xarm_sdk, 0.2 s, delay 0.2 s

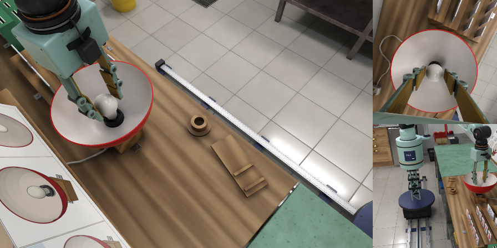R 975 539 173, 0 0 -100, 22 -98 0, 63. Camera 558 629 670, 39 -31 -86, -70 -71 -7
arm.set_servo_cartesian([975.0, 539.5, 173.1, 179.9, 0.0, 12.6])
arm.set_gripper_position(302)

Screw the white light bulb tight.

arm.set_servo_cartesian([975.1, 539.4, 172.2, 180.0, 0.0, 0.2])
arm.set_gripper_position(240)
